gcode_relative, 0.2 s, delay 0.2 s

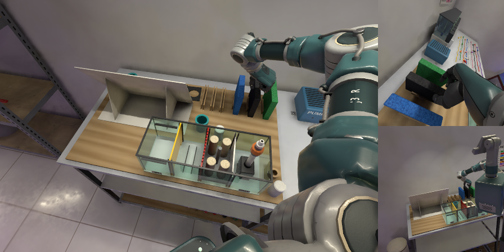R 497 -576 161, 14 -11 -98, -64 -77 0, 23, tips 15 20 124, 15 73 125, 6 43 74, -10 40 66, -21 39 59. Base. Head -28 54. Camera 117 -40 707, 51 -27 -82, -47 -88 0

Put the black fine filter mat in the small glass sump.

G91 G1 X4.9 Y-4.4 Z-8.3 A0.0 B0.0 C0.0 S23.8
